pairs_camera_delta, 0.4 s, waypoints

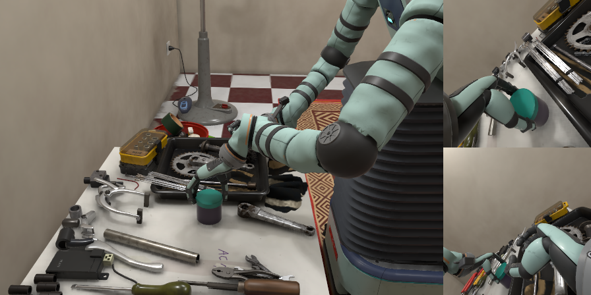R 55 -33 1081, -25 45 -86, -97 -11 22, 12, tips 14 22 90, 15 57 91, 6 36 62. L -30 119 960, 0 88 47, 100 -3 7, 62, tips 13 -3 105, 18 -79 107, 4 -76 106. Camera 969, 0 -89 -46

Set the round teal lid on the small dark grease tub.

R: position x=+0 y=+0 z=+0 grip=+1 thumb thumb_x=+1 thumb_y=+1 thumb_z=+0 index index_x=+0 index_y=+0 index_z=+0 middle middle_x=+0 middle_y=+0 middle_z=-1 | L: position x=+1 y=+3 z=+2 rotation rx=+0.0 ry=+0.5 rz=-0.9 grip=-15 thumb thumb_x=+0 thumb_y=-14 thumb_z=+0 index index_x=-1 index_y=+2 index_z=+1 middle middle_x=+0 middle_y=+7 middle_z=+0
